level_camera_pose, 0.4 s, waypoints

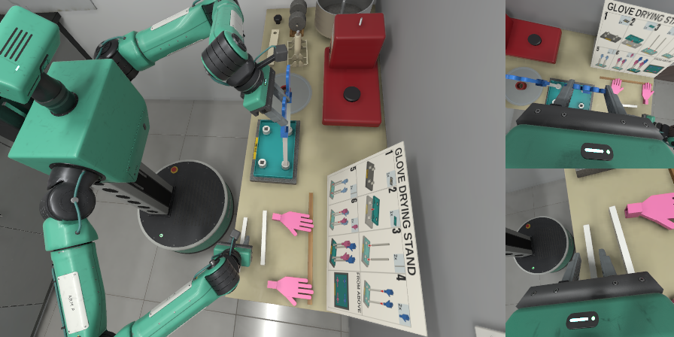R -159 890 128, 8 82 57, 99 0 -14, 36. L 6 551 396, 54 84 -6, -12 0 -99, 58. Base. Camera 1739, -12 91 40, 99 13 0
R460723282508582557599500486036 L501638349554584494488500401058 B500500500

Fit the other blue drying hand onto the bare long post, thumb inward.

L501640349554584494489500401048
